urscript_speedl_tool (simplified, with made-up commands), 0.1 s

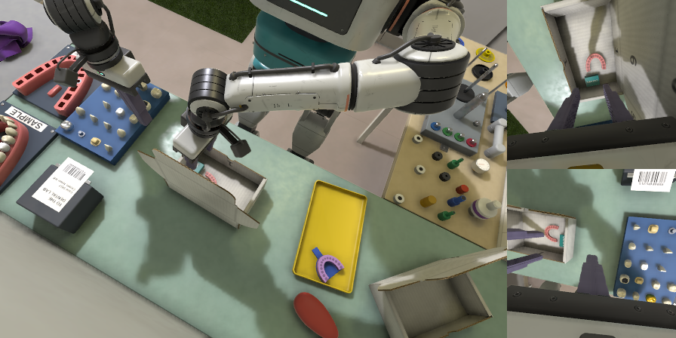R -203 571 373, 17 98 -11, -85 21 49, 0. L -73 602 298, -15 98 9, -55 -1 -83, 50. Camera 1541, 8 91 40, 100 -9 0

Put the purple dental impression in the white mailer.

right: speedl(in_tool([0.000, 0.000, 0.000, 0.00, 0.00, 0.00]), a=5)
right: rq_move(255)
left: speedl(in_tool([0.162, -0.029, -0.185, 0.00, 0.08, 0.05]), a=5)
left: rq_move(156)
